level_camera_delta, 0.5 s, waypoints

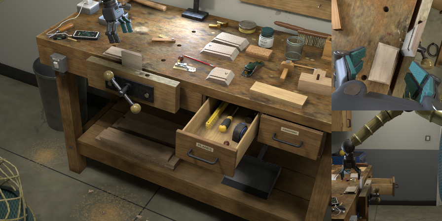R -188 1029 1947, 28 95 -15, -44 -1 -90, 101. Camera 2025, 1 59 80, 100 -1 0

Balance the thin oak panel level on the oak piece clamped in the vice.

R500572498500501500495
